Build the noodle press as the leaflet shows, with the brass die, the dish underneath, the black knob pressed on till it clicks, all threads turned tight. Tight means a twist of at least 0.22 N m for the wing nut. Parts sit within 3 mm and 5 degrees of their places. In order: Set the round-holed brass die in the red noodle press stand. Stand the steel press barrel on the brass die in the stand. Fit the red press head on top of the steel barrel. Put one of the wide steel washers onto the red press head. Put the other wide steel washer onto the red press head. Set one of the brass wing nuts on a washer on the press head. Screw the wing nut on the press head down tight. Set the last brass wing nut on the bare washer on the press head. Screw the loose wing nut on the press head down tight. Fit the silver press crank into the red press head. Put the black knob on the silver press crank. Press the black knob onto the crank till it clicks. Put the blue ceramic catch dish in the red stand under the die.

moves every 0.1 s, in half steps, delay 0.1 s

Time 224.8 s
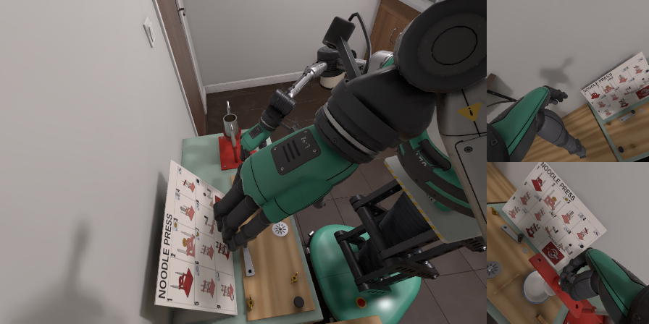C549 R496654388499600500407499462004t515537624i523552625m506558626r490543556l478542551e570611463 L503567290500600500599500515096t515512623i521394624m504394625r487393622l472396602e569577248

R490454604
R489456600
R486456601
R484458604
R480458603
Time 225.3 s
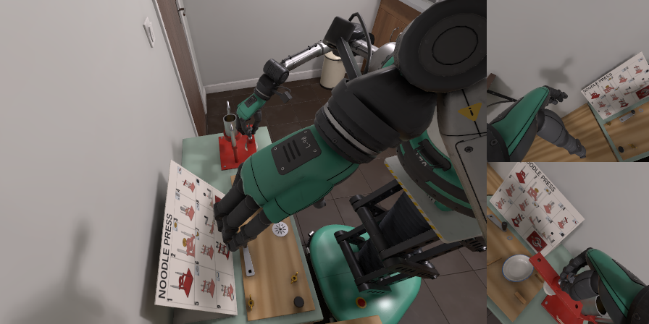C549 R493644414500600500407499462004t515537624i523552625m506558626r490543556l478542551e584598471 L503567290500600500599500515096t515512623i521394624m504394625r487393622l472396602e569577248

R477458601501500498500
R470460599
R464462597
R451466588
R439472574
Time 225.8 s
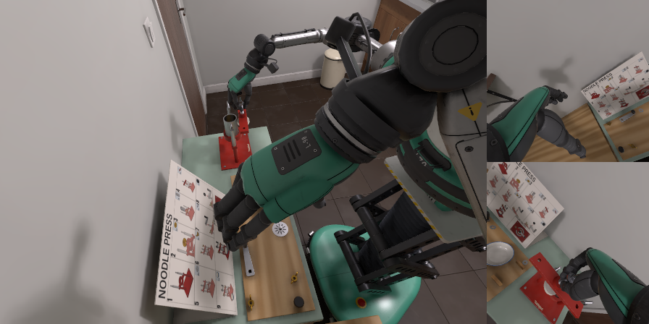C549 R486634439500600500407500462004t515537624i523552625m506558626r490543556l478542551e589593472 L503567290500600500599500515096t515512623i521394624m504394625r487393622l472396602e569577248

R435484552i499494498m500489495
R442494532
R460500515
R481502505e483502492
Re498498499
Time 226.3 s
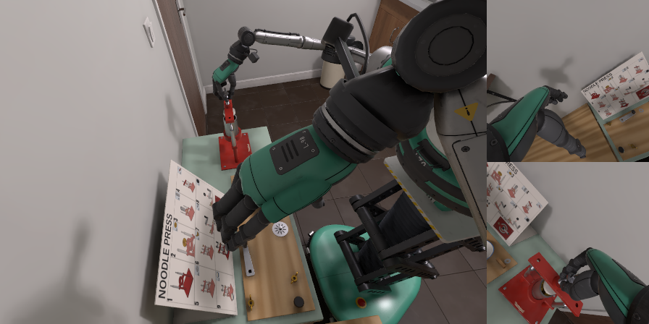C549 R472633449501600500407501462004t515537624i524552625m507558626r490543556l478542551e576602468 L503567290500600500599500515096t515512623i521394624m504394625r487393622l472396602e569577248

R502496499
hold
hold
Rt500516495i498495498m499488494
Rm499492496l501499502
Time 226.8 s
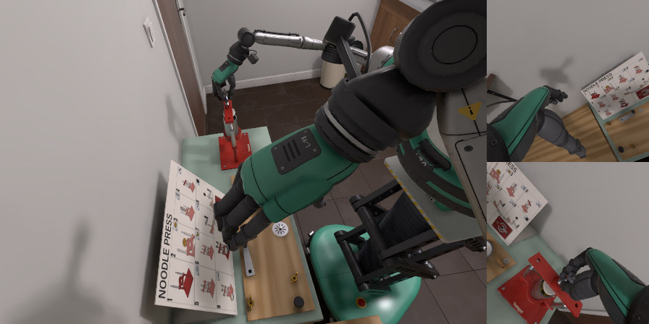C549 R472633449500600500407500462004t515537624i524552625m507558626r490543556l478542551e575602468 L503567290500600500599500515096t515512623i521394624m504394625r487393622l472396602e569577248

Rt500516494
hold
Rl501499501
hold
Rm500493497l501499501
